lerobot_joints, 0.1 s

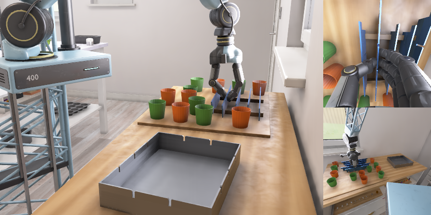R joints -51 37 3 107 -8 32 33, 466 528 54, 8 4 -100, 88 46 9, 0, tips 0 -10 175, 30 10 177, 0 10 178, -30 10 178. Torso joints 544. Camera 1111 -466 356, -67 68 -29, 71 70 0
{"j1.pos": -50.7, "j2.pos": 37.1, "j3.pos": 3.5, "j4.pos": 106.7, "j5.pos": -8.2, "j6.pos": 31.7, "j7.pos": 32.8, "grip.pos": 0, "thumb_x.pos": 0.0, "thumb_y.pos": -10.1, "thumb_z.pos": 174.7, "index_x.pos": 30.3, "index_y.pos": 9.9, "index_z.pos": 177.5, "middle_x.pos": 0.0, "middle_y.pos": 10.1, "middle_z.pos": 177.6, "ring_x.pos": -30.3, "ring_y.pos": 10.3, "ring_z.pos": 177.8, "t1.pos": 544.1}

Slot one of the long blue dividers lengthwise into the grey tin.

{"j1.pos": -50.6, "j2.pos": 37.1, "j3.pos": 3.5, "j4.pos": 106.7, "j5.pos": -8.2, "j6.pos": 31.7, "j7.pos": 32.8, "grip.pos": 0, "thumb_x.pos": 0.0, "thumb_y.pos": 15.8, "thumb_z.pos": 159.6, "index_x.pos": 30.3, "index_y.pos": -4.6, "index_z.pos": 171.1, "middle_x.pos": 0.0, "middle_y.pos": -4.3, "middle_z.pos": 171.2, "ring_x.pos": -30.3, "ring_y.pos": -5.7, "ring_z.pos": 170.8, "t1.pos": 544.0}
